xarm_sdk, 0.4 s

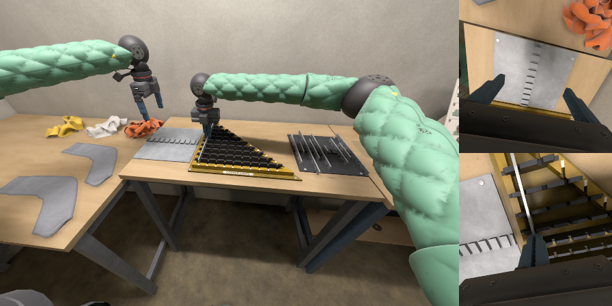R 716 172 45, 0 0 -100, 0 -100 0, 3. L 716 393 147, 0 0 -100, 100 0 0, 110. Base. Head 6 39. Camera 148 14 415, 77 8 -63, 11 -99 0
right.set_servo_cartesian([715.5, 172.0, 45.2, 179.8, 0.1, 0.0])
right.set_gripper_position(26)
left.set_servo_cartesian([716.2, 392.9, 147.5, 180.0, 0.2, 90.2])
left.set_gripper_position(850)
base.move(0.0, 0.0, 0.0)
head.move(6.2, 38.6)

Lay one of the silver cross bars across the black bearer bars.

right.set_servo_cartesian([715.6, 172.7, 39.7, 179.8, 0.1, 0.0])
right.set_gripper_position(0)
left.set_servo_cartesian([716.1, 393.0, 147.5, 180.1, 0.2, 90.2])
